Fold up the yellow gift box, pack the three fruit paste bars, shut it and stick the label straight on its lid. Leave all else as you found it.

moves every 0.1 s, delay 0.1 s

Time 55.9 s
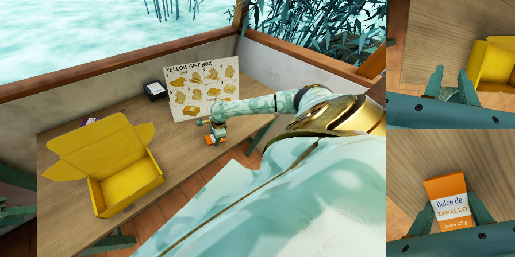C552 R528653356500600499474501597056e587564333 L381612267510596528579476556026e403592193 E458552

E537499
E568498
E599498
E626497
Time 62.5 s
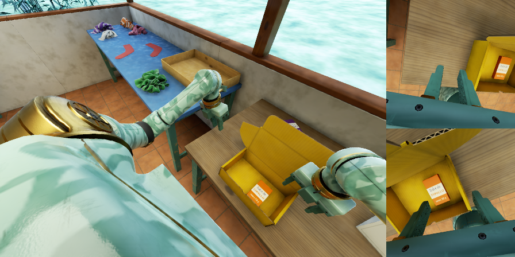C550 R580610281507599508541504409073e608568213 L527612354528596491559476423026e454593329 E546550

R524461467505515497503e518469466
R525460466504515496500e517465464
R525460467504515496500e512466465
R525459467505515497500
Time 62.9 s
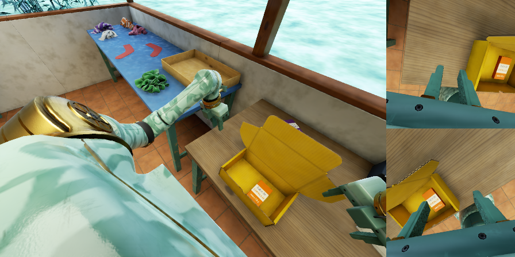C550 R591593267515598513520510403076e616555197 L527612354528596491559476423026e454593329 E546550

R524460467505515497503
R525460466505515496500
R526461468504515496500
R532462475505517496500
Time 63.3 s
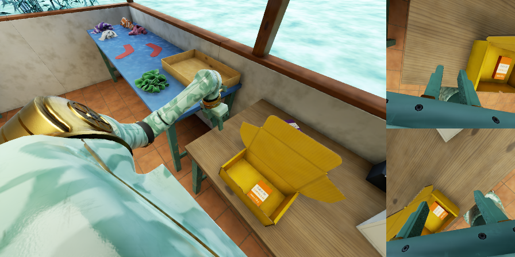C550 R602576252523596517499517402079e618541180 L527612354528596491559476423026e454593329 E546550

R539465485506519495500
R546475501506519495500e499494497
R550484516506519495503e504504513
R548493527506517495500e506507524
